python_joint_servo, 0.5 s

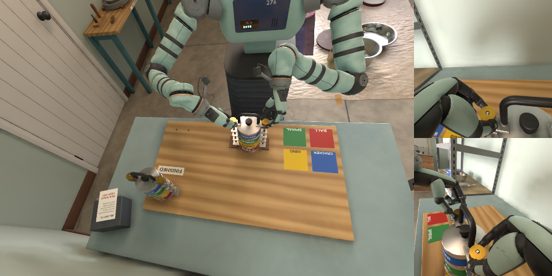R joints 46 45 -30 106 110 -81 42, 452 -75 182, -39 42 -82, 74 67 0, 11, tips 13 23 104, 13 57 105, 5 36 62. L joints 45 26 -44 130 58 -136 160, 449 40 182, 32 -48 -82, -83 -56 0, 8, tips 13 -26 104, 13 -57 104, 5 -36 60. Torso joints 258. Base. Camera 835 16 775, -44 -25 -86, -17 97 -19
right.servo_j([0.808, 0.786, -0.519, 1.852, 1.911, -1.410, 0.736])
right.gripper.move(0.011)
right.move_thumb(0.013, 0.023, 0.104)
right.move_index(0.013, 0.057, 0.105)
right.move_middle(0.005, 0.036, 0.062)
left.servo_j([0.792, 0.458, -0.776, 2.276, 1.008, -2.374, 2.798])
left.gripper.move(0.008)
left.move_thumb(0.013, -0.026, 0.104)
left.move_index(0.013, -0.057, 0.104)
left.move_middle(0.005, -0.036, 0.060)
torso.move(0.258)
base.move(0.000, 0.000, 0.000)

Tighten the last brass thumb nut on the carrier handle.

right.servo_j([0.691, 0.795, -0.556, 2.239, 1.177, -1.501, 1.775])
right.gripper.move(0.000)
right.move_thumb(0.015, 0.049, 0.095)
right.move_index(0.017, 0.032, 0.095)
right.move_middle(0.005, 0.036, 0.057)
left.servo_j([0.825, 0.812, -0.706, 2.180, 1.180, -1.369, 1.744])
left.gripper.move(0.000)
left.move_thumb(0.016, -0.049, 0.095)
left.move_index(0.016, -0.033, 0.095)
left.move_middle(0.005, -0.036, 0.055)
torso.move(0.256)
